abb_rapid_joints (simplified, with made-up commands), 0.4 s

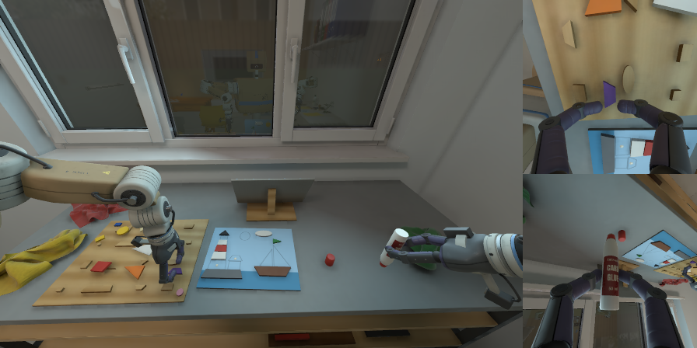R joints 113 65 -103 128 -47 -6 22, 440 -218 193, 50 48 -72, -68 73 1, 19, tips 0 -18 146, 0 18 146. L joints 108 51 -122 115 -68 0 -14, 344 345 23, 0 0 -100, 97 25 0, 19, tips 0 18 130, 0 -18 130. Torso joints 415. Base. Head 14 31. Camera 117 22 547, 83 21 -52, 25 -97 0
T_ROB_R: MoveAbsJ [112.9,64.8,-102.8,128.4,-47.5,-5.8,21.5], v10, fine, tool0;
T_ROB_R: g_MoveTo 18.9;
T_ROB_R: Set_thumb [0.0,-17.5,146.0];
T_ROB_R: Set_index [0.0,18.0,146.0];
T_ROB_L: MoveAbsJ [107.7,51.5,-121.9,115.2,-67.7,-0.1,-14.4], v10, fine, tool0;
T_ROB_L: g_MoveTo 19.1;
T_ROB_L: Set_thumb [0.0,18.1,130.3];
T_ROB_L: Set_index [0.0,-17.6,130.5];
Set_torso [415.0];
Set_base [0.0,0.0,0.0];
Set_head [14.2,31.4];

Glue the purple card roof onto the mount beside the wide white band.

T_ROB_R: g_MoveTo 3.5;
T_ROB_R: Set_thumb [0.0,3.7,136.8];
T_ROB_R: Set_index [0.0,-13.9,129.1];
T_ROB_L: MoveAbsJ [105.2,51.0,-122.4,113.9,-66.0,-1.8,-15.4], v40, fine, tool0;
T_ROB_L: g_MoveTo 19.0;
T_ROB_L: Set_index [0.0,-17.5,130.6];
